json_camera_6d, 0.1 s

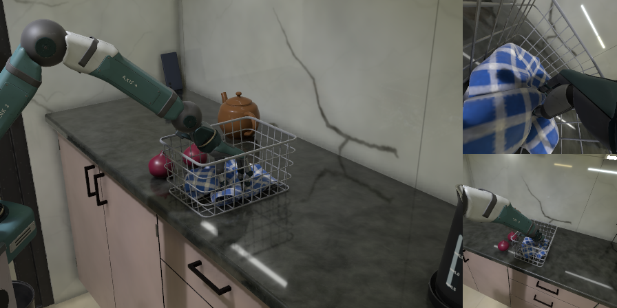R 3 82 1463, 7 95 31, 91 -19 38, 27, tips 15 28 127, 22 70 128, 4 71 130. Camera 674, -2 -92 -39
{"arm": {"position": [0.003, 0.082, 1.463], "rotation": [-0.417, -0.257, 0.872, 0.907, -0.188, 0.378], "gripper": 0.027, "thumb": [0.015, 0.028, 0.127], "index": [0.022, 0.070, 0.128], "middle": [0.004, 0.071, 0.130]}}

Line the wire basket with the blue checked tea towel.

{"arm": {"position": [0.003, 0.084, 1.464], "rotation": [-0.415, -0.257, 0.873, 0.907, -0.188, 0.376], "gripper": 0.096, "thumb": [0.016, -0.019, 0.120], "index": [0.021, 0.106, 0.124], "middle": [0.004, 0.106, 0.125]}}
